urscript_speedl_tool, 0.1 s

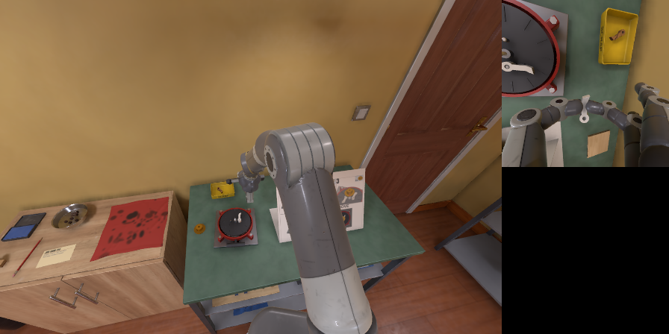R -18 733 641, -9 95 30, -15 -31 94, 3, tips 0 -16 157, 30 95 176, 0 11 160, -30 95 176. Base. Camera 851, 0 66 75, 100 0 0

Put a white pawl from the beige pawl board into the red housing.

speedl(in_tool([0.174, -0.089, -0.067, 0.10, 0.18, -1.46]), a=5)
rq_move(255)
set_thumb([0.000, 0.000, 0.000])
set_index([0.000, 0.000, 0.000])
set_middle([0.000, 0.000, 0.000])
set_ring([0.000, 0.000, 0.000])
set_base([0.000, 0.000, 0.00])
